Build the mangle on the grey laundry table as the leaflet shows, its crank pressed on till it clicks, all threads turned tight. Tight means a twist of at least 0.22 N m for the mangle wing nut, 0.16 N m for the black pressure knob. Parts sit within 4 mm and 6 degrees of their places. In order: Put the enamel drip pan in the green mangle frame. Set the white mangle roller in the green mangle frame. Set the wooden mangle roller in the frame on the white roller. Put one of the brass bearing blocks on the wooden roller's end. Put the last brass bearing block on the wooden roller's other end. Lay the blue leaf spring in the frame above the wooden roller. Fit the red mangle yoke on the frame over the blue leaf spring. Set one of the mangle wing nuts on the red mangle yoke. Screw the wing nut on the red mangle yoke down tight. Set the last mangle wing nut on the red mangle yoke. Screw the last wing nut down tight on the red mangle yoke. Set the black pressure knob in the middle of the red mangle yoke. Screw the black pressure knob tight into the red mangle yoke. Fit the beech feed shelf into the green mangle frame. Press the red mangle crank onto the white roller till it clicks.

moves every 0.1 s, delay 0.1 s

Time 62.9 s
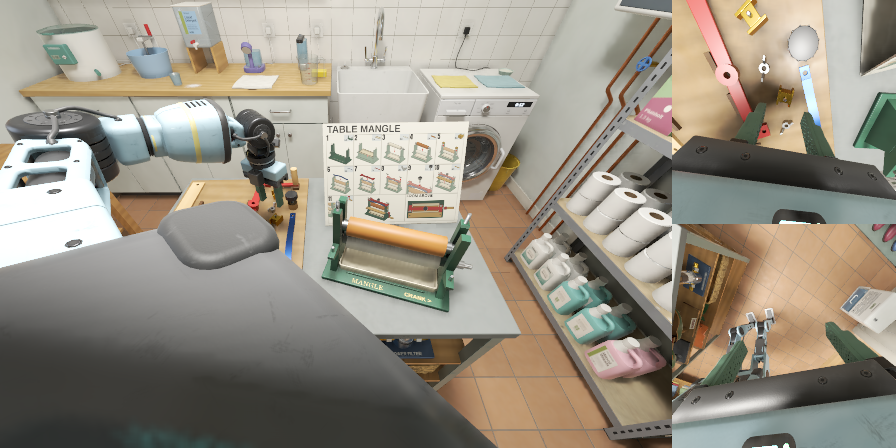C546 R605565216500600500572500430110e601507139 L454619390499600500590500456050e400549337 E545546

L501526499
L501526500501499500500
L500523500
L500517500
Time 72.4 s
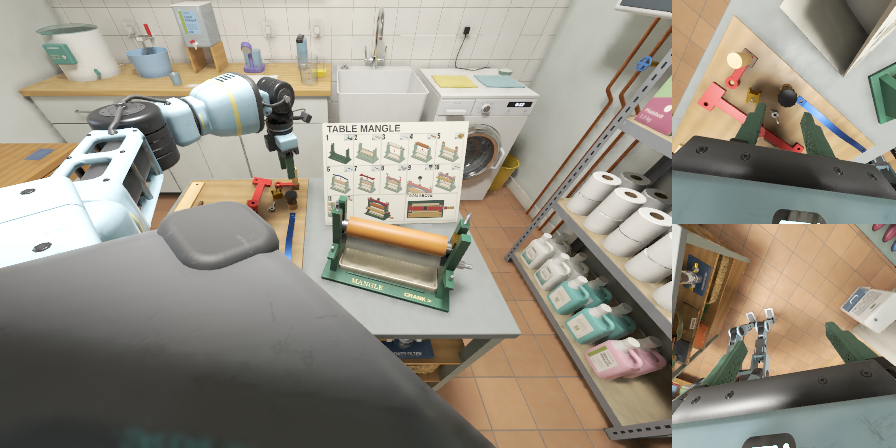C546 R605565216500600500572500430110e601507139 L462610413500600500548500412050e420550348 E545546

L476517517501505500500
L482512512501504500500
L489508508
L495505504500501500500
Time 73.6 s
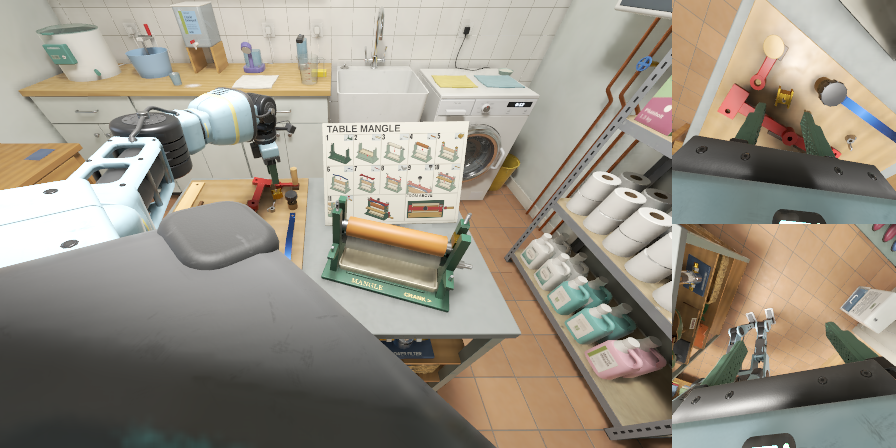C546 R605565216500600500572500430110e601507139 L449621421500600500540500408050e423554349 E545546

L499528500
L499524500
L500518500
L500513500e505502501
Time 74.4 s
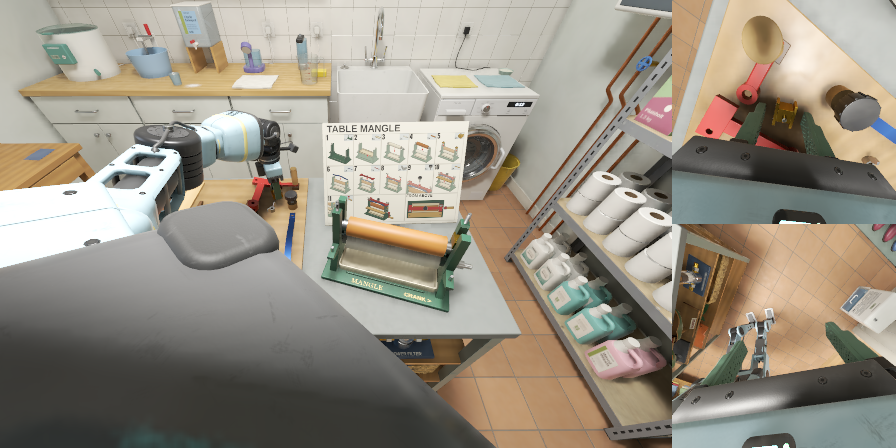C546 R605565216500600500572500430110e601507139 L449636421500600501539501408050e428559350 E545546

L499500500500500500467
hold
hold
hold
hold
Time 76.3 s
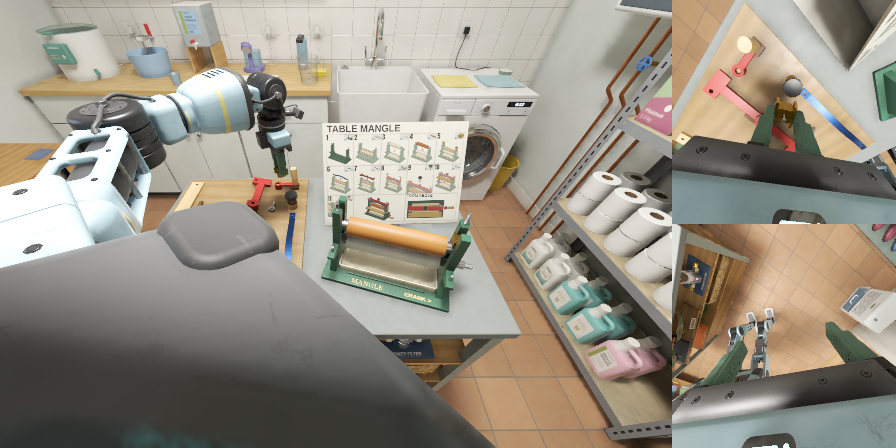C546 R605565216500600500572500430110e601507139 L461604408499600501556501417027e415548346 E545546

L532478463499485500500
L532479463499485500500
L532479464499485500500e504493502
L532479464499485500500
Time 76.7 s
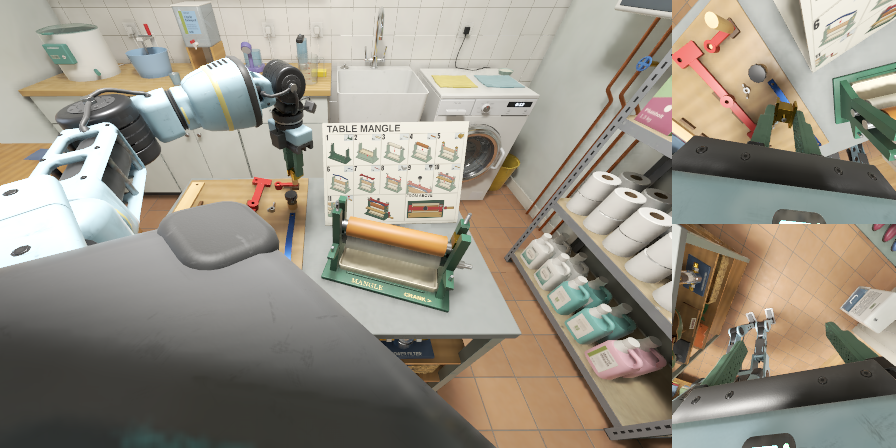C546 R605565216500600500572500430110e601507139 L474595392499600501573501431027e413546345 E545546

L532479464500485500500
L531479464500485500500
L531479464499485500500
L531479465499486500500
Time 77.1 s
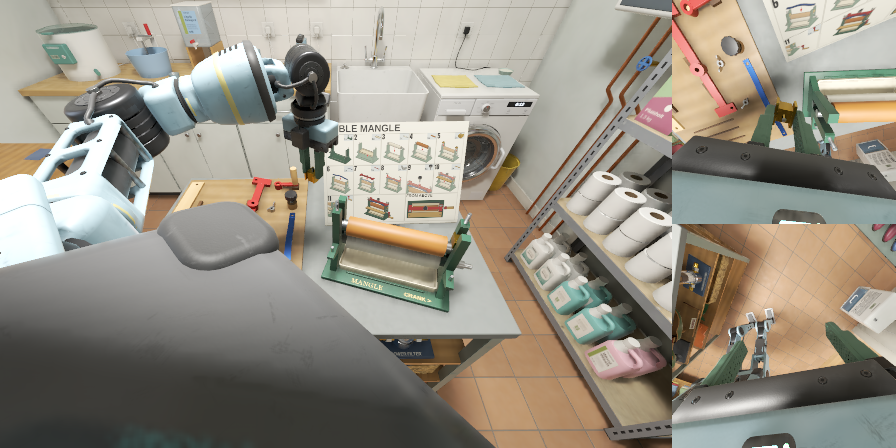C546 R605565216500600500572500430110e601507139 L488586377499600501586501450027e417544347 E545546

L530481467500486500500
L526486471500487500500e517491505
L520495477499489500500
L512509485
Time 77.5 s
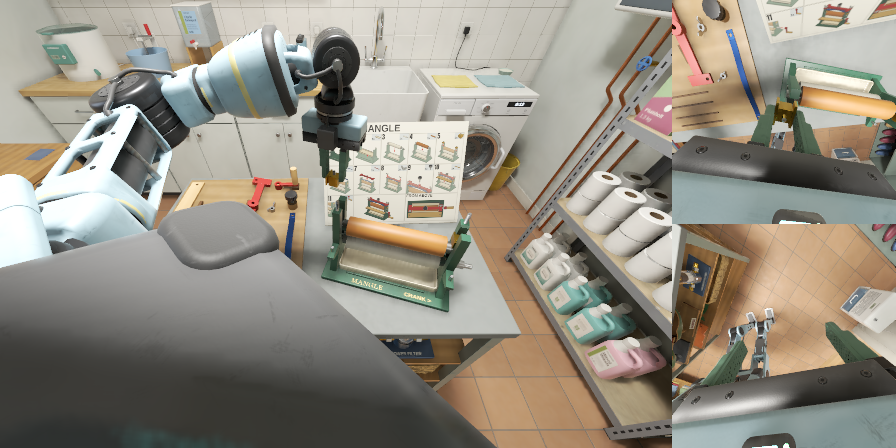C546 R605565216500600500572500430110e601507139 L500579363499600500595501468027e426541350 E545546

L505522493500498500500
L502521498
L500515500
L500507500
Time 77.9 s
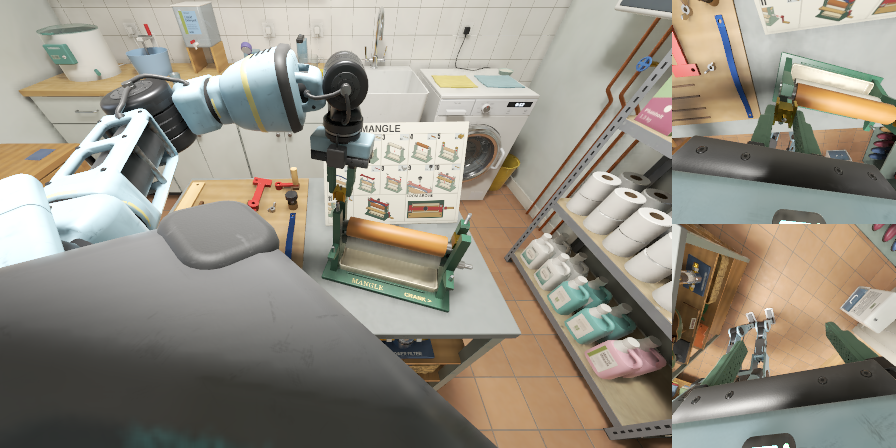C546 R605565216500600500572500430110e601507139 L503587360499600500596501471027e428543351 E545546

hold
L500499500
hold
L500500500
L500503500
L500506499
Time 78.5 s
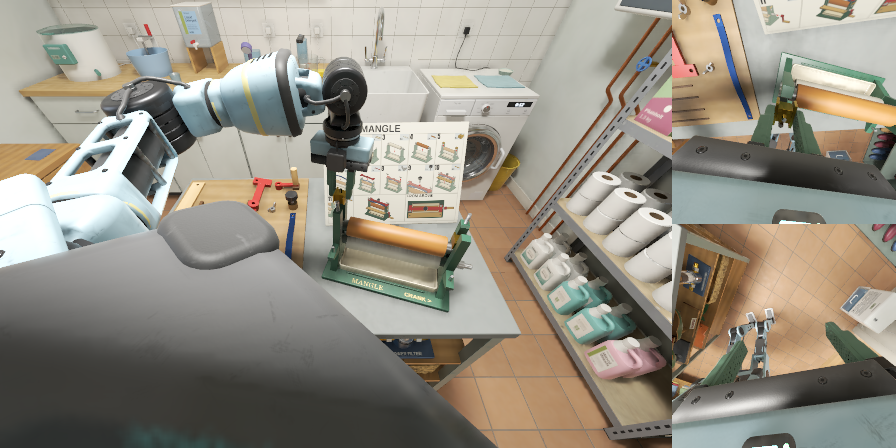C546 R605565216500600500572500430110e601507139 L503588361499600500596501471027e427544351 E545546

L499509499
L499510500
L500513500
L500516500
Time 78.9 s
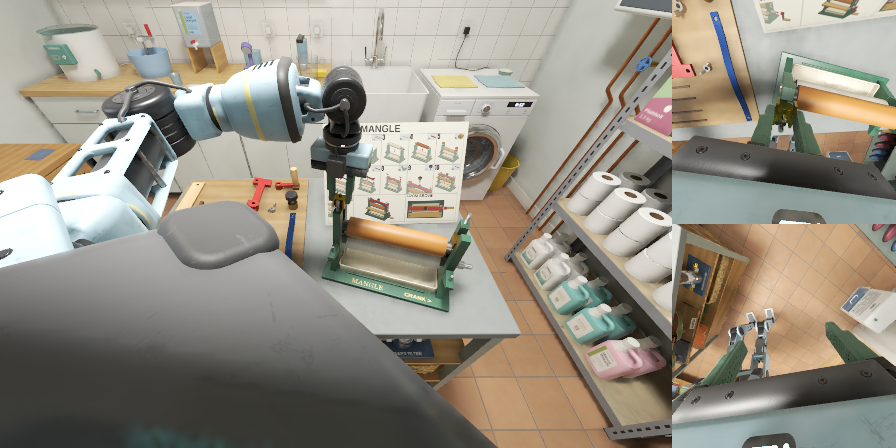C546 R605565216500600500572500430110e601507139 L503592360499600500596501471027e427545351 E545546

L500520500
L500521500
L499518500
L500512500500500499500
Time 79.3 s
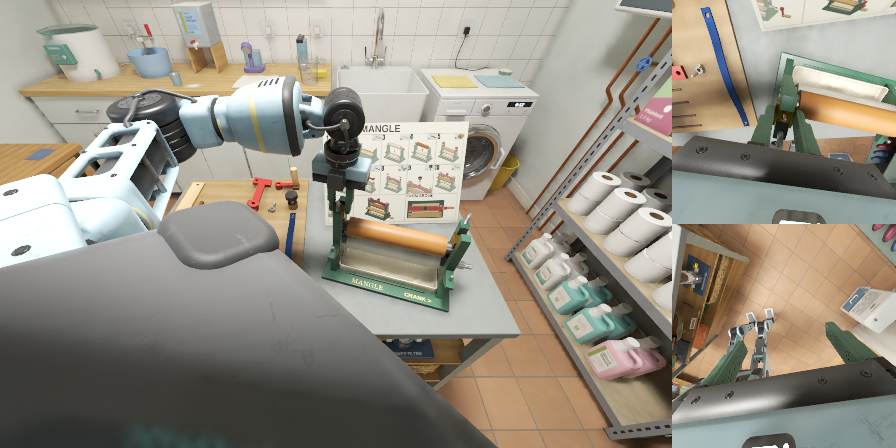C546 R605565216500600500572500430110e601507139 L503600360499600500596501471027e427548350 E545546

L500505500
hold
hold
L500500500500500500511
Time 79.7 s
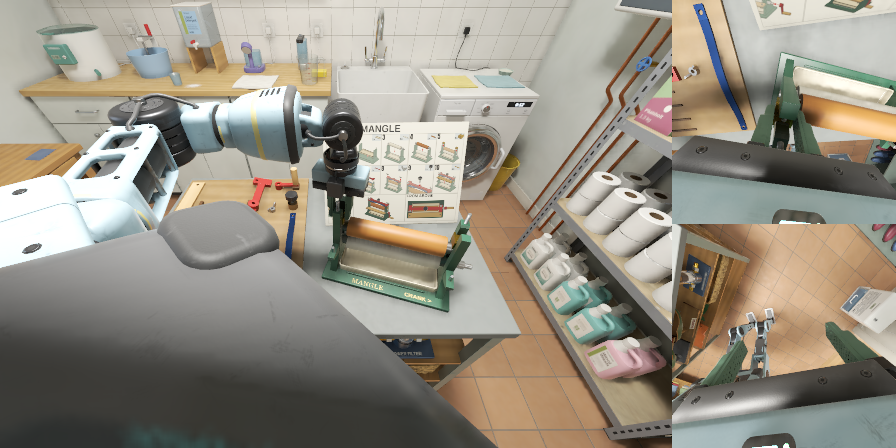C546 R605565216500600500572500430110e601507139 L503603360500600500596500471027e426549350 E545546

L500498500
L500490500
L500480501
L500469501
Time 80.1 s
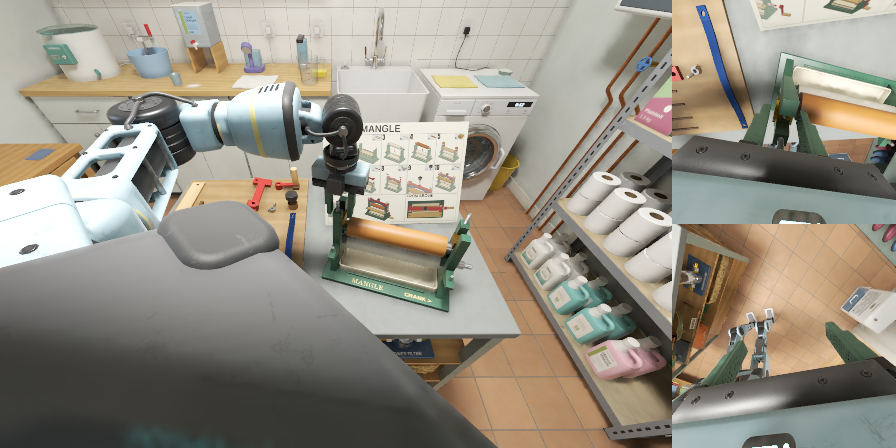C546 R605565216500600500572500430110e601507139 L503600361500600500596500471038e426548350 E545546

L498462500
L489462501500497500500
L477470503500493501500
L467492503500490501500
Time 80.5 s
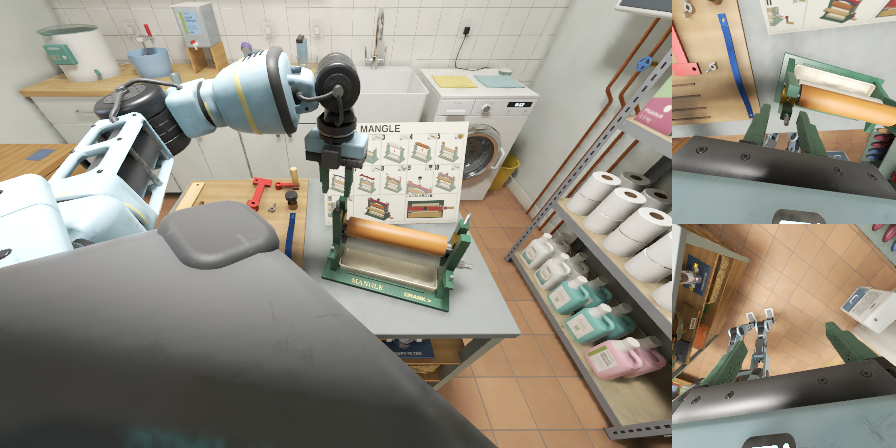C546 R605565216500600500572500430110e601507139 L499585361500600500597500474038e425544350 E545546

L461513504500489500500
L462528504500489500500
L465535504500490500500
L468536503500490500500
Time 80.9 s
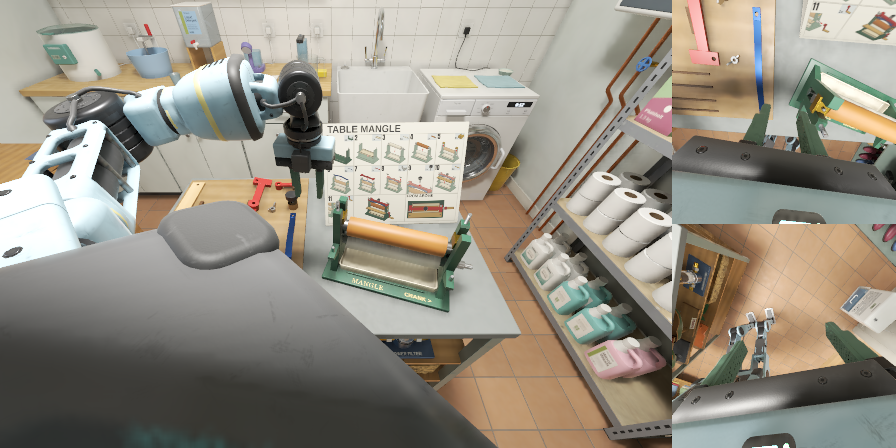C546 R605565216500600500572500430110e602507139 L484592362500600500600500490038e411545344 E545546

L470533503500491500500
L474528503500493500500
L479523502500494500500
L485517502500495500500
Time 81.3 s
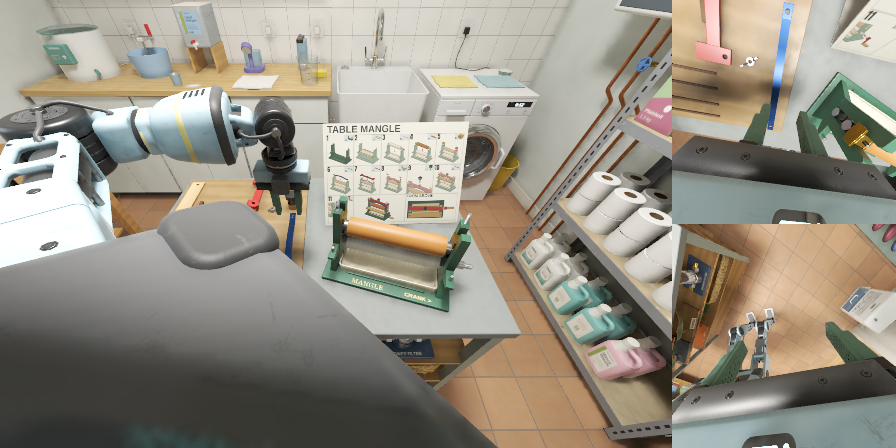C546 R605565216500600500572500430110e601507139 L471605364500600500600500503038e400547337 E545546

L490511501500497500500
hold
L499501500
hold
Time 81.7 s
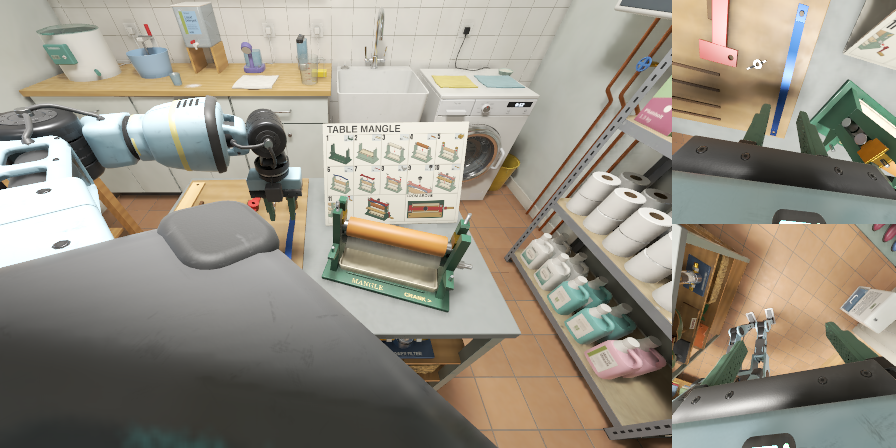C546 R605565216500600500572500430110e601507139 L468610364500600500600500506038e397547334 E545546

hold
L500510501
L500522501
L500534501
L500540501
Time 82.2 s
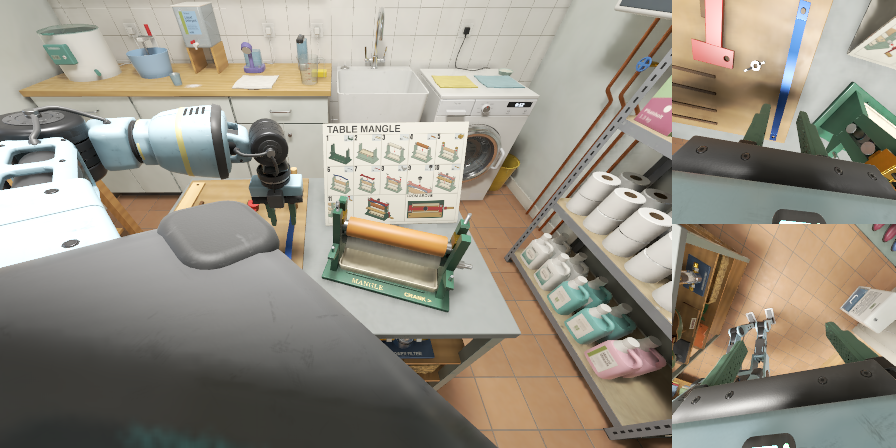C546 R605565216500600500572500430110e601507139 L468616364500600500600500506038e397547335 E545546

L500539501
L500534500
L500526500
L500519500
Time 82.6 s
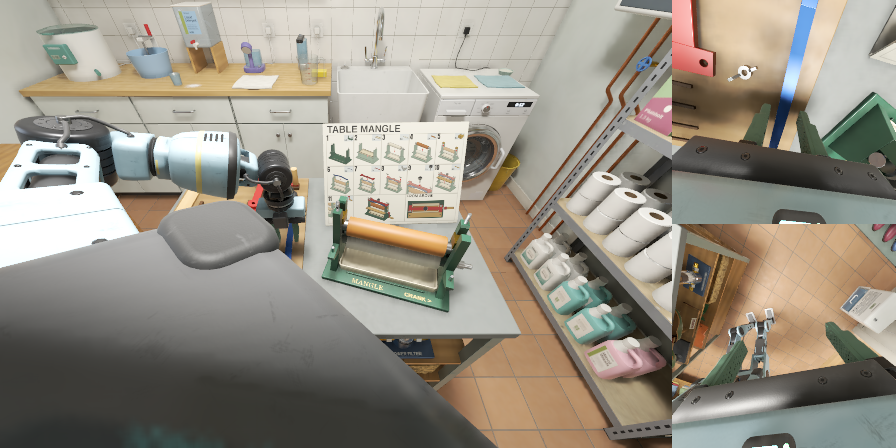C546 R605565216500600500572500430110e601507139 L468632364500600499600500506038e400550337 E545546

L500514500
L500511500
L500506500
hold
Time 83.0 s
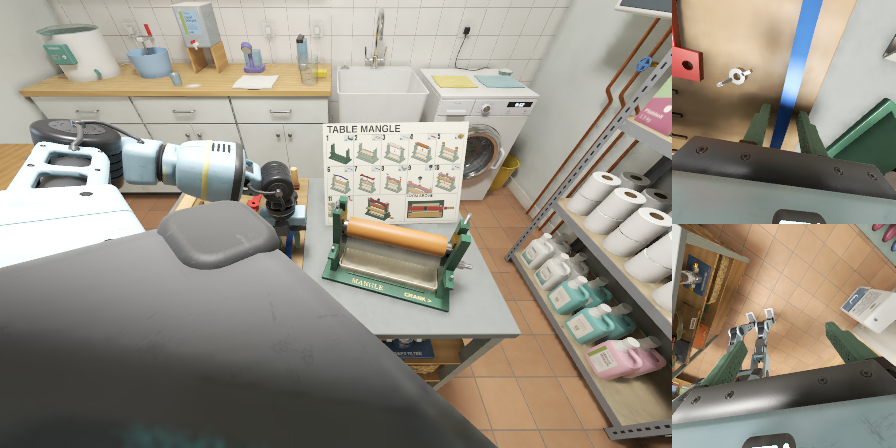C546 R605565216500600500572500430110e601507139 L468638365500600500600500506038e402552338 E545546

hold
L500499500500499500471
hold
hold
hold
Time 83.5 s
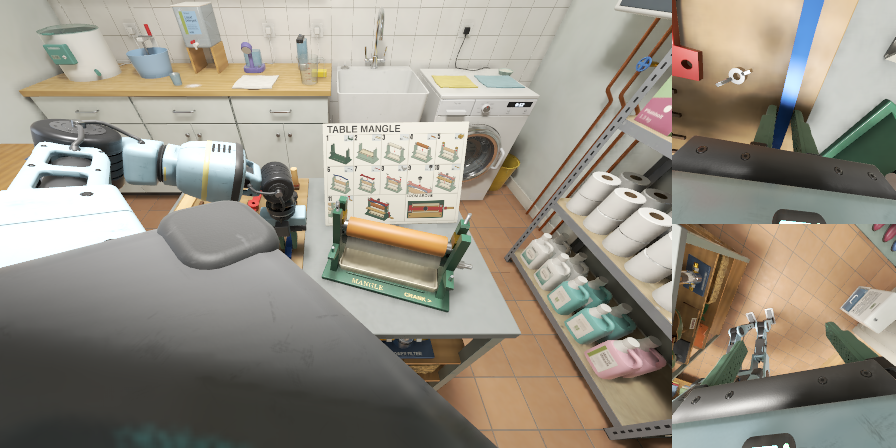C546 R605565216500600500572500430110e601507139 L468638365500600500600500507018e402552338 E545546

hold
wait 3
L500490500
L500478500
L501464500
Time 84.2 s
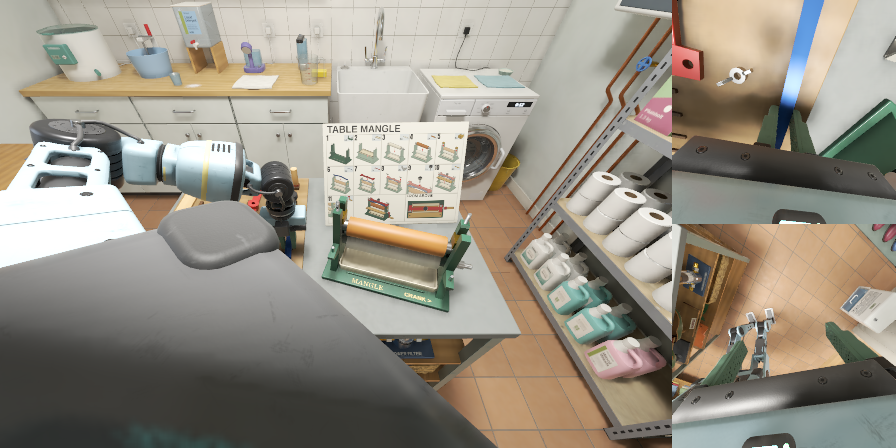C546 R605565216500600500572500430110e601507139 L468637365500600500600500507018e401552337 E545546

L503455499
L507449499500502500500
L511449498499506500500
L516449497499514500500
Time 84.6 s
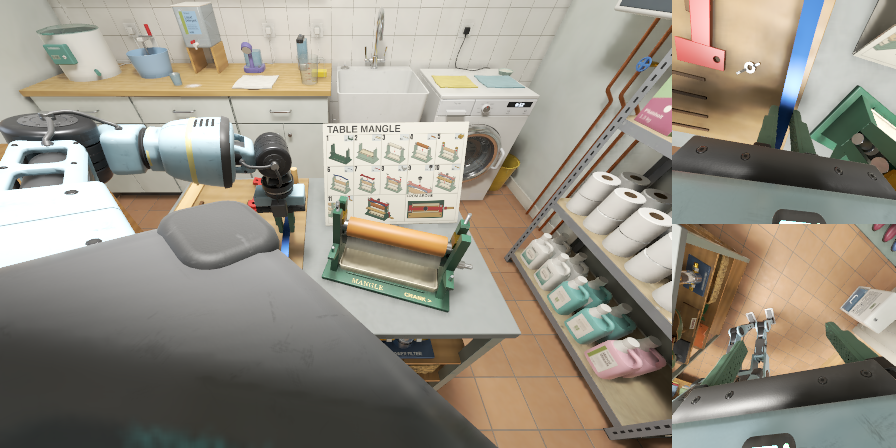C546 R605565216500600500572500430110e601507139 L469618364500600500600500506018e399548336 E545546

R500500500 L521451496500521500500
L526453495500523500500
L529455494500522500500
L534460493500522500500e533494519
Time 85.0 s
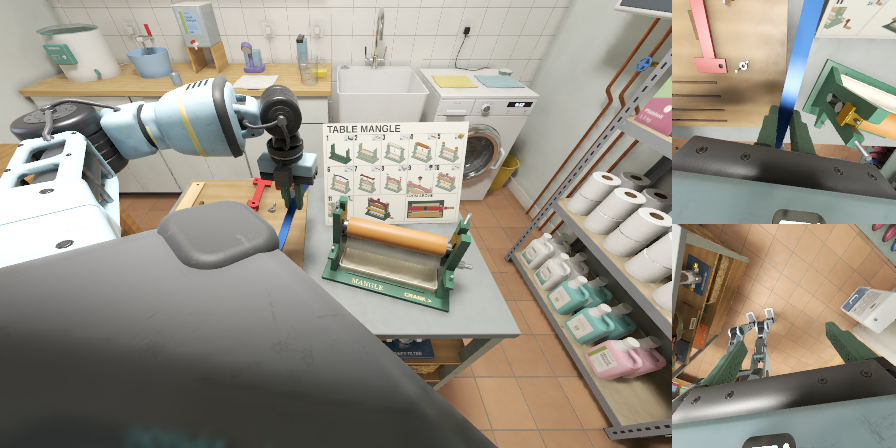C546 R605565216500600500572500430110e601507139 L478597363500600500598500479018e404547340 E545546

L537466492500523500500e536492519
L535475493500526500500
L532484494500529500500
L533489493500531499500
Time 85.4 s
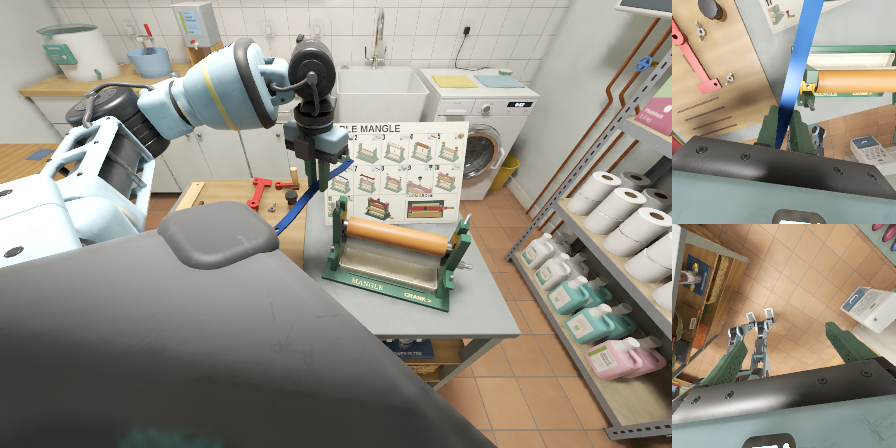C546 R605565216500600500572500430110e601507139 L492581360499600500584501445018e419545348 E545546

L535492493500533499500
L538496492500534500500
L541499491500534500500
L542500491500534500500e540497505
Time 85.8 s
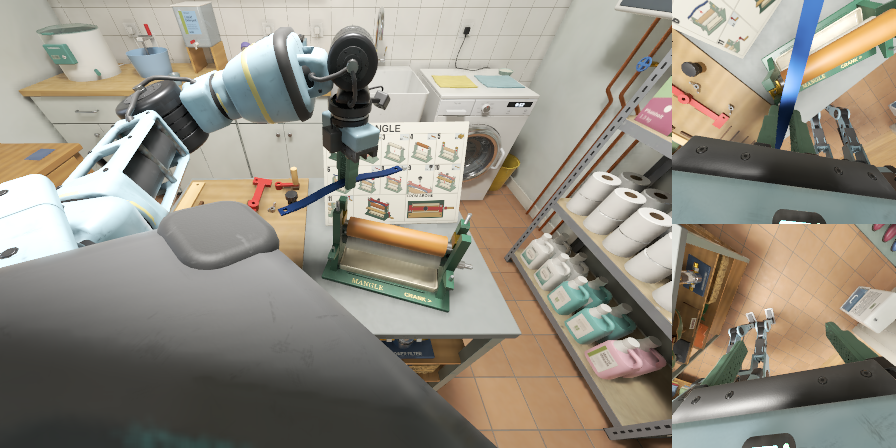C546 R605565216500600500572500430110e601507139 L508578357499600500547500412018e434544352 E545546

L541500491500533499500e537491503
L537499492500531499500e533489500
L533500493500529499500e530493499
L526502495500524499500
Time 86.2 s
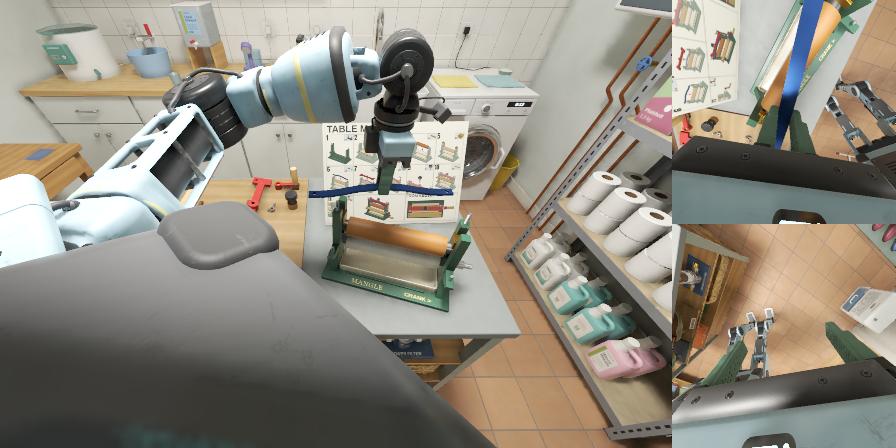C546 R605565216500600500572500430110e601507139 L525578353499600500499500400018e451542354 E545546

L518510496500517500500
L511516498500509500500
L506524499
L503522499
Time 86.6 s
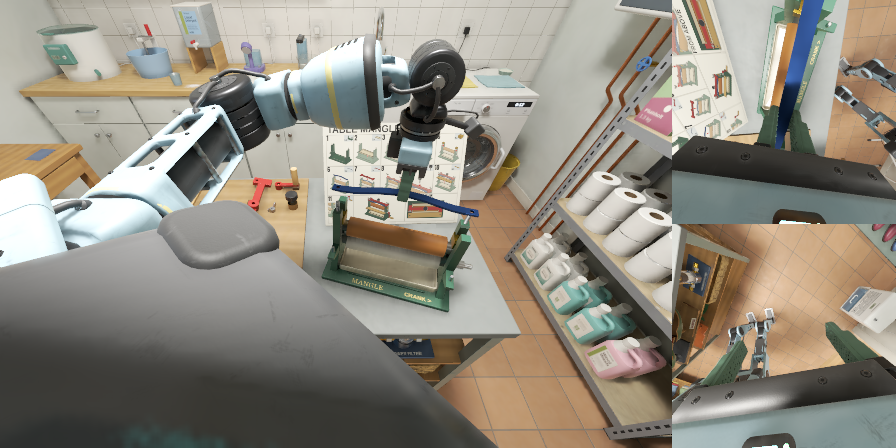C546 R605565216500600500572500430110e601507139 L534582351499600500472500404018e459543354 E545546

L501515499
L500507500
hold
hold
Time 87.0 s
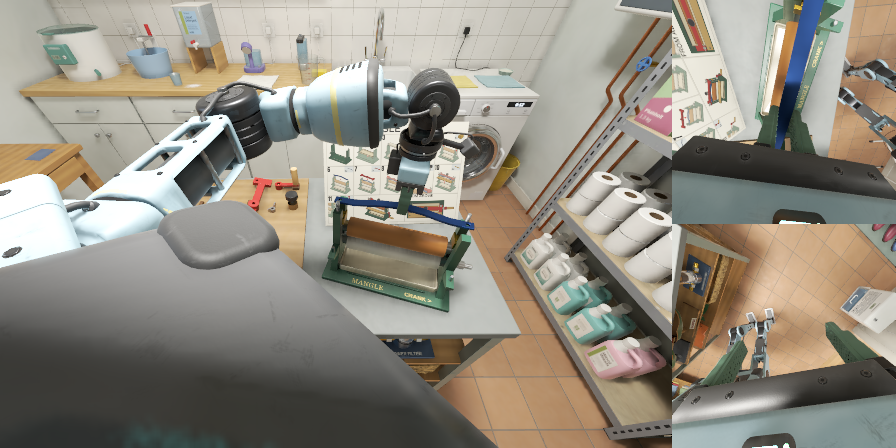C546 R605565216500600500572500430110e601507139 L535590351499600500472500404018e459546354 E545546

hold
L500501499501500500500
L501503499
L501503499
L500502500
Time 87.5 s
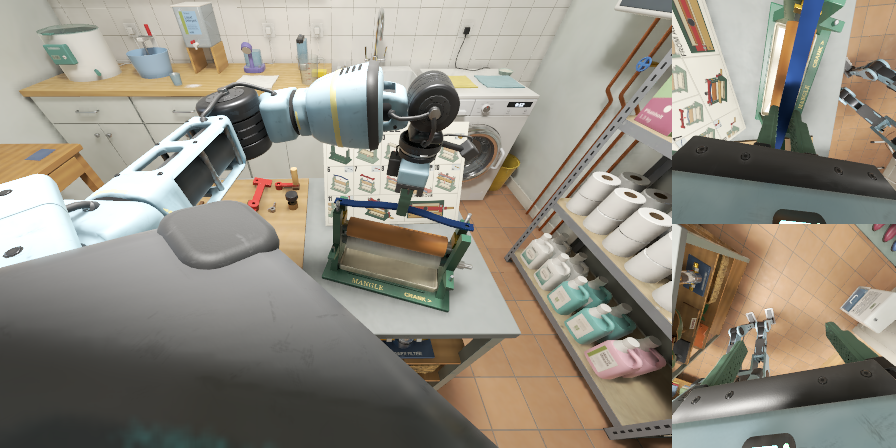C546 R605565216500600500572500430110e601507139 L535590351499600501472501404018e459546354 E545546

L500503500
L500504500
L500504500
L500504500
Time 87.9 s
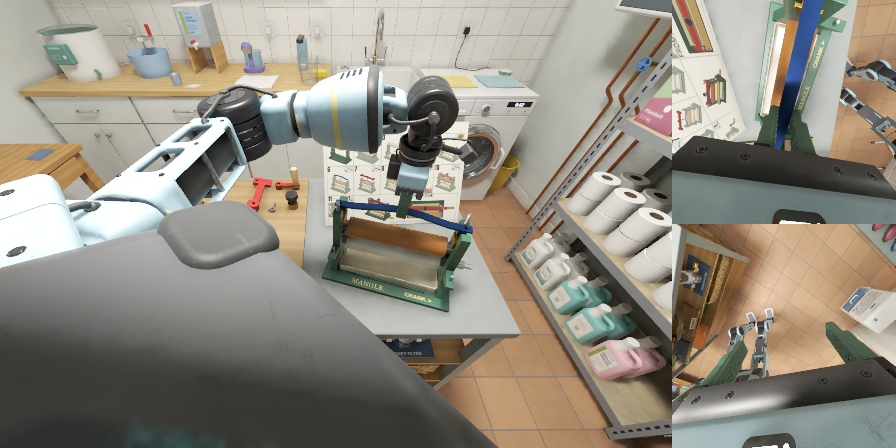C546 R605565216500600500572500430110e601507139 L536592351499600501472501404018e459547354 E545546

L500505499
L500505499
L500504500
L500504500
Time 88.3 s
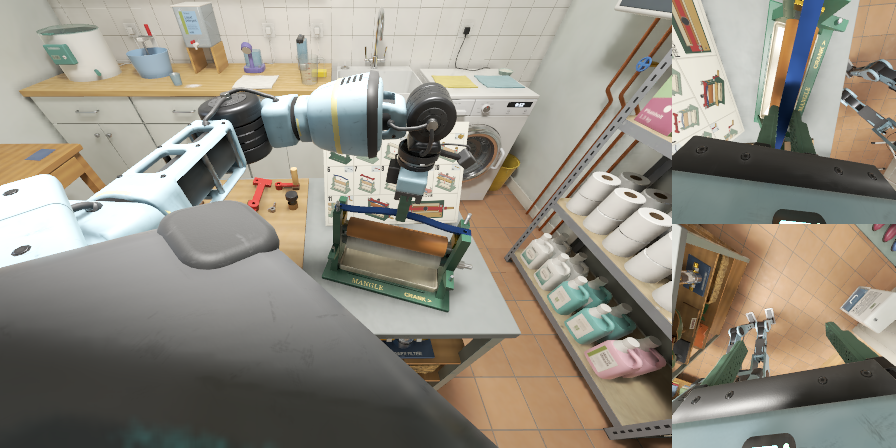C546 R605565216500600500572500430110e601507139 L536594351499600501472501404018e459548354 E545546

L499504500
L499504500
L500504500
L500505500
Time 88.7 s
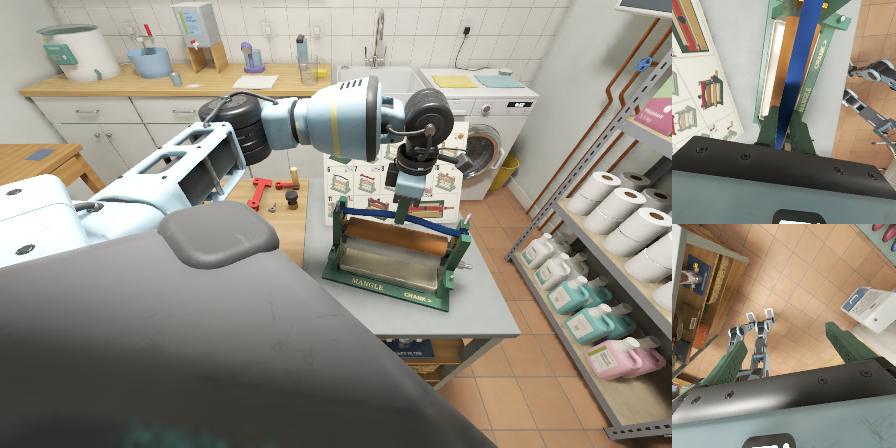C546 R605565216500600500572500430110e601507139 L535596351499600501472501404018e459549354 E545546

L500505500
L500504500
L500502500
hold
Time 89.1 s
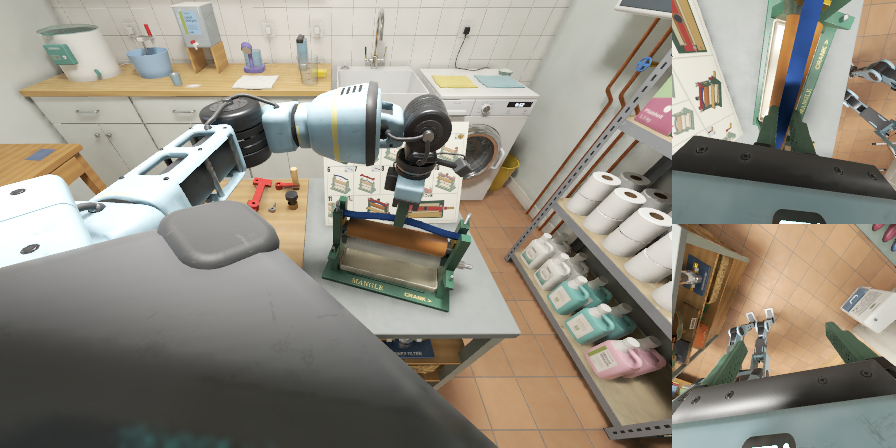C546 R605565216500600500572500430110e601507139 L535599351499600501472501404018e459550354 E545546

hold
L500500500500500500512
L500498501
L500490501
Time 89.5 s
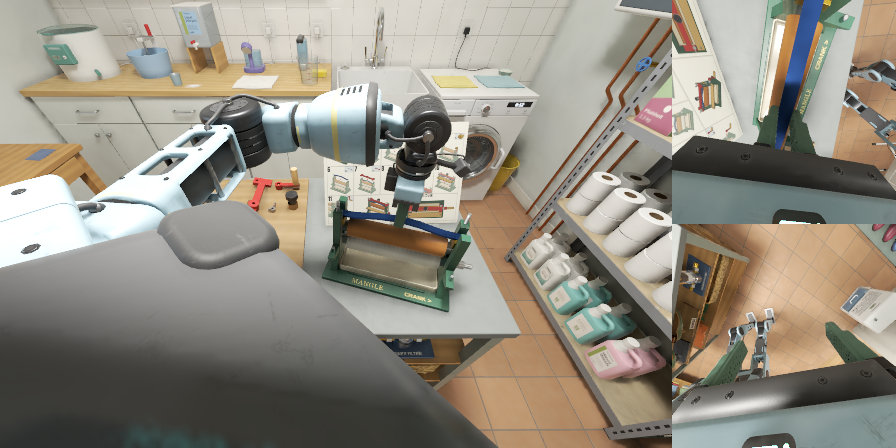C546 R605565216500600500572500430110e601507139 L536599351499600501472501404021e459550354 E545546

L498479501
L492469504
L485465508500498500525
L477473513501489501500
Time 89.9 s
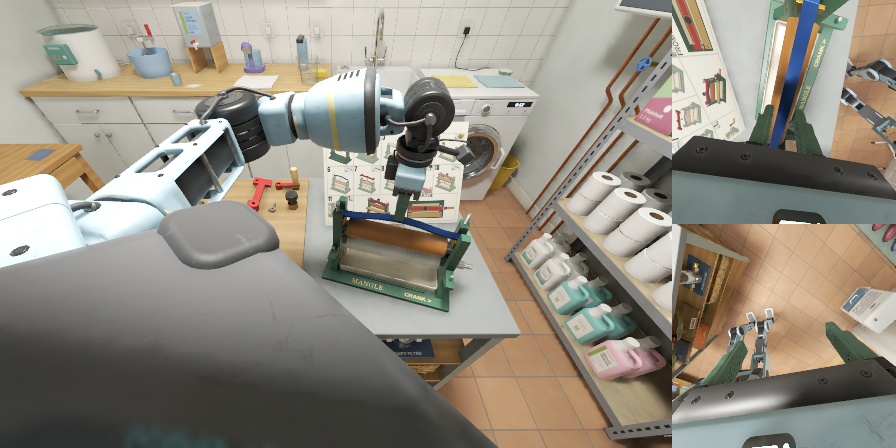C546 R605565216500600500572500430110e601507139 L534590352499600501472501404030e458547354 E545546

L472486517502479502500
L464495522503474502500
L457499526503474502500e462496498
L453500528503474502500
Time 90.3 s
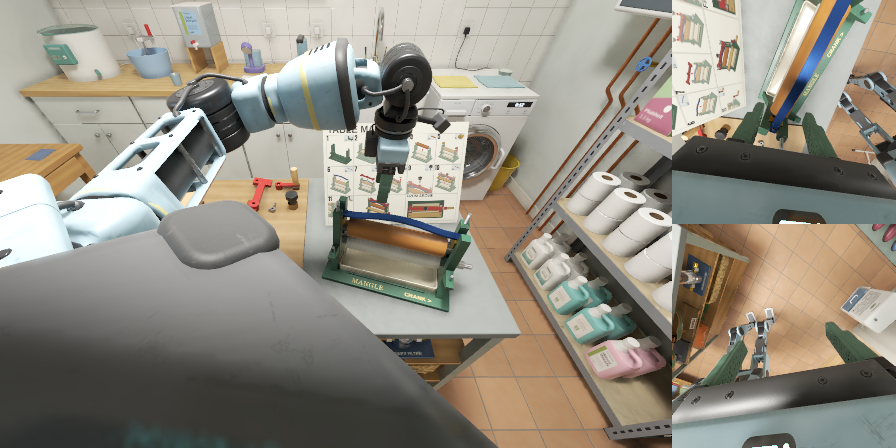C546 R605565216500600500572500430110e601507139 L522583359497600504498503400055e447544354 E545546

L452501527503474502500
L453504527502475503500
L454505527502475503500
L454508527503475502500
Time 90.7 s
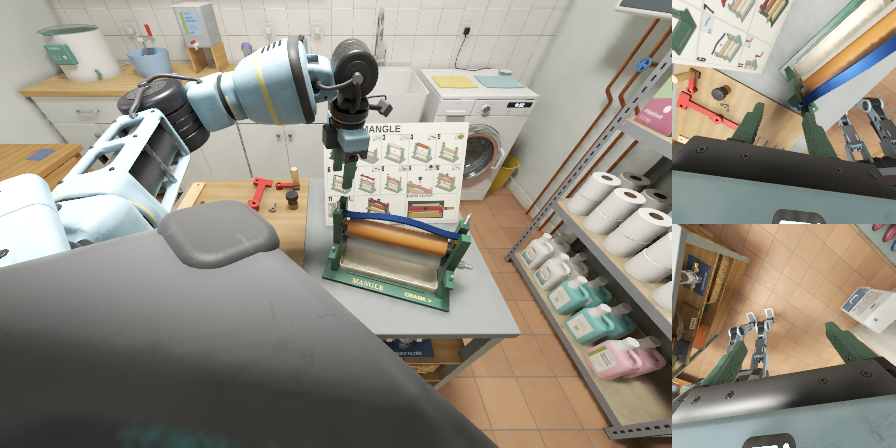C546 R605566216500600500572500430110e602507139 L501583371493600505536508407055e431544352 E545546

L454510527503475502500
L454513526503475502500
L456515525503476502500
L457518525503476502500
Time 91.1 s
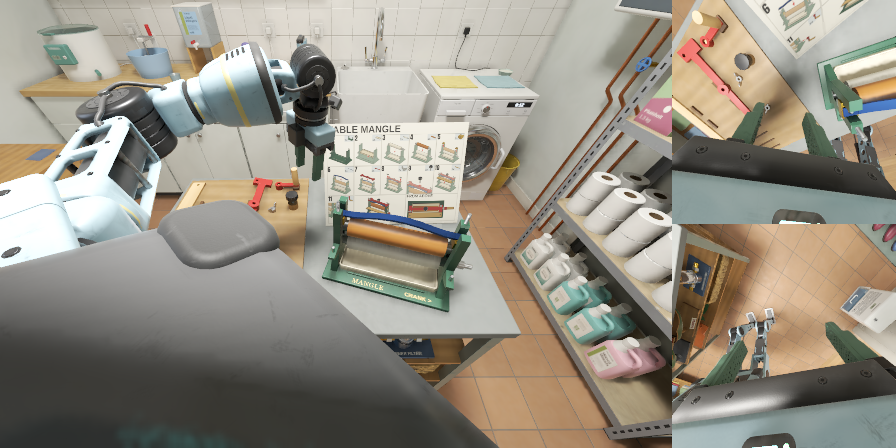C546 R605565216500600500572500430110e602507139 L481588382488599505568512428055e418545347 E545546

L457520525503476502500
L457522525502477502500
L457522524502477502500
L459522523503478502500
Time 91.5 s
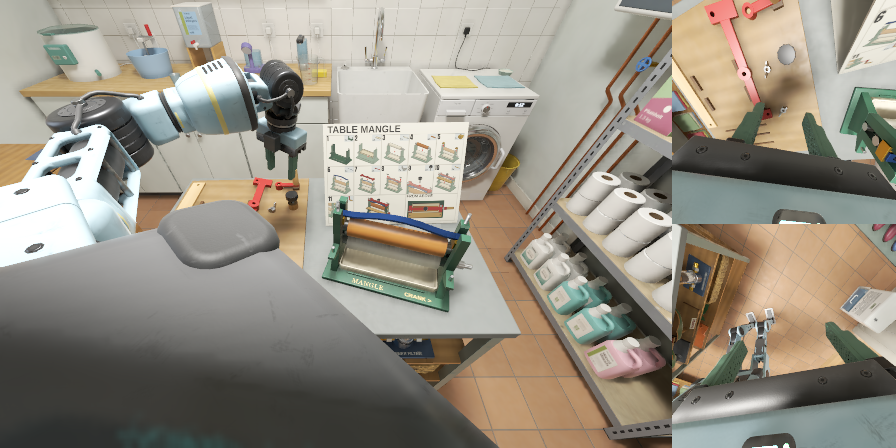C546 R605565216500600500572500430110e602507139 L462597393484599503589516457055e410547343 E545546

L461521522503479502500
L467518519502481502500
L473514516502485501500
L481510511502490501500
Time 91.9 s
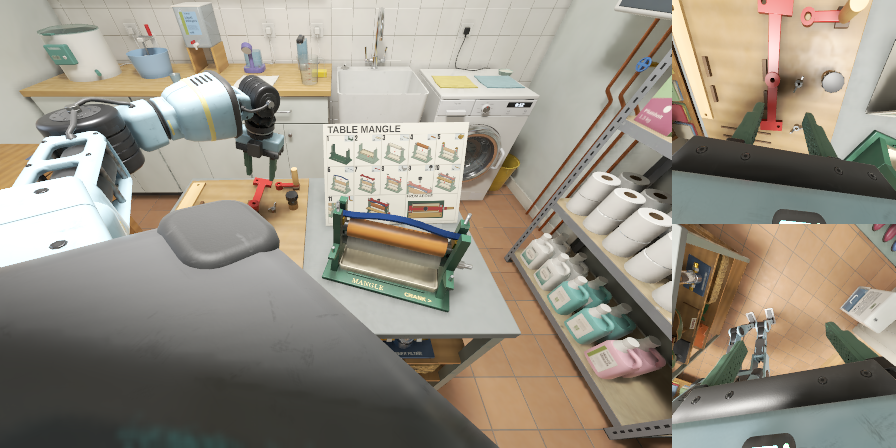C546 R605565216500600500572500430110e602507139 L445606402480598500597520488055e407549342 E545546

L487507507501493501500
L494503503
hold
hold
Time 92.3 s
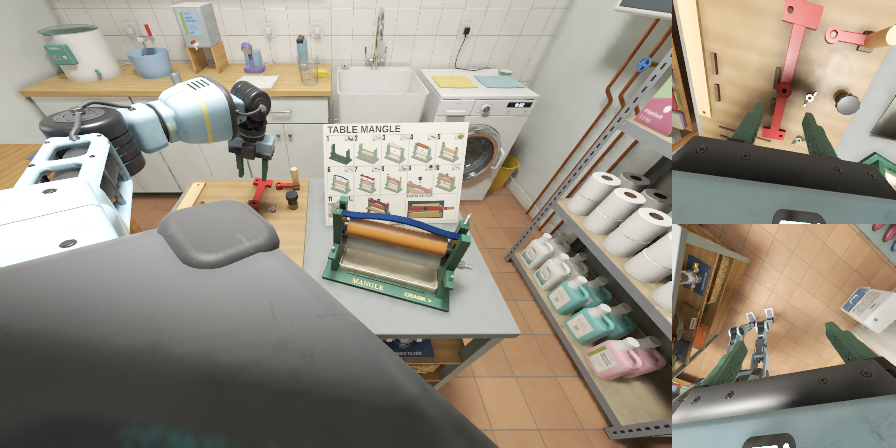C546 R605565216500600500572500430110e602507139 L439609406479598499598521500055e407549342 E545546

L499510500501500500500
L496521500
L493532500
L492538500501500500500e501504501
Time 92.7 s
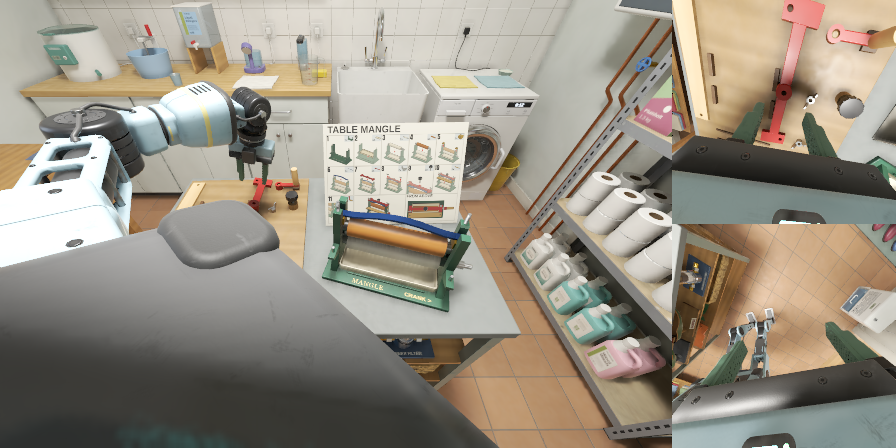C546 R605566216500600500572500430110e602507140 L438613406479598500598521500055e407550342 E545546

L492539500
L494533500
L495525500
L496518500
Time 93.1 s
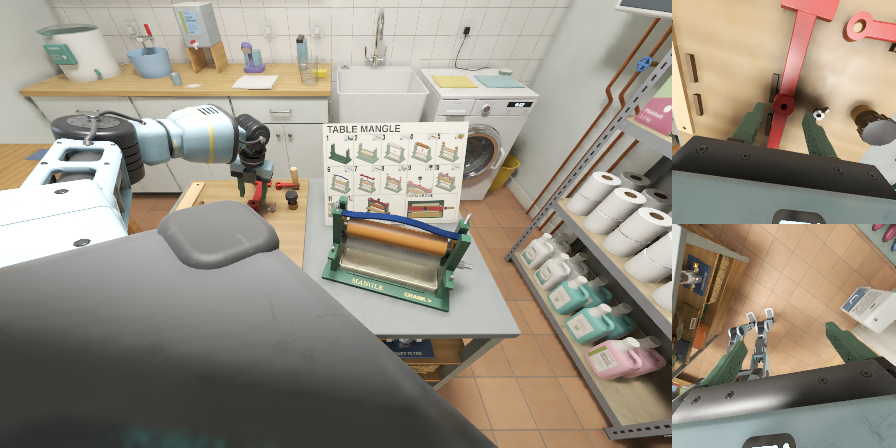C546 R605565216500600500572500430110e601507139 L434629406479598501598521500055e408552342 E545546

L497513500
L498511500
L499506500
hold
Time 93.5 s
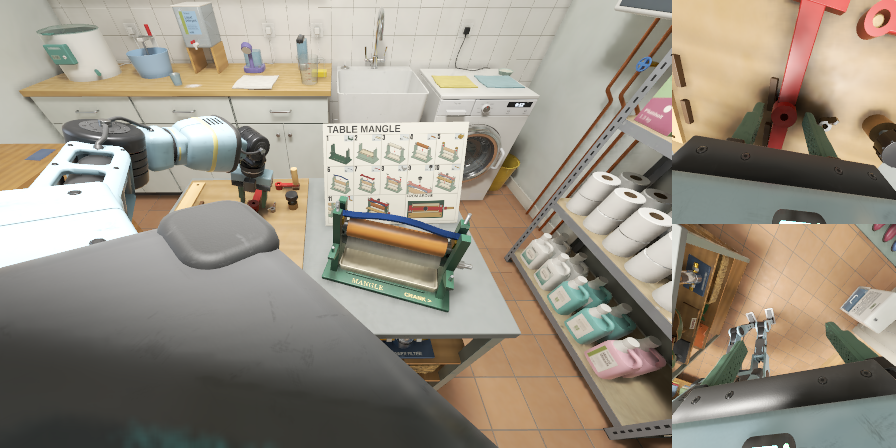C546 R605565216500600500572500430110e601507139 L433636406479598501598521500055e409554342 E545546

hold
L500500500500500500470
hold
hold
